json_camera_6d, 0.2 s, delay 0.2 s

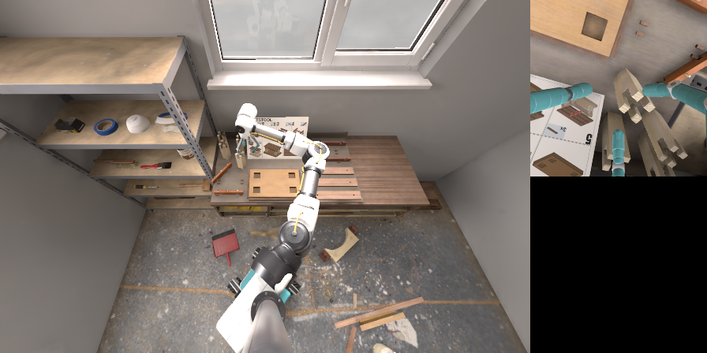R -118 -164 1091, -12 45 89, -98 -21 -3, 67, tips 0 -42 199, 34 20 199, -34 19 199. Base. Head -50 60. Camera 1102, 0 -50 -87
{"arm": {"position": [-0.118, -0.164, 1.091], "rotation": [-0.173, 0.870, -0.461, -0.978, -0.209, -0.028], "gripper": 0.067, "thumb": [0.000, -0.042, 0.199], "index": [0.034, 0.020, 0.199], "middle": [-0.034, 0.019, 0.199]}, "base": [0.000, 0.000, 0.000], "head": [-0.872, 1.047]}

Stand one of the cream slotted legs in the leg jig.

{"arm": {"position": [-0.162, -0.166, 1.120], "rotation": [-0.416, 0.789, -0.452, -0.896, -0.441, 0.055], "gripper": 0.085, "thumb": [0.000, -0.049, 0.200], "index": [0.042, 0.025, 0.199], "middle": [-0.043, 0.024, 0.199]}, "base": [0.000, 0.000, 0.000], "head": [-0.871, 1.046]}
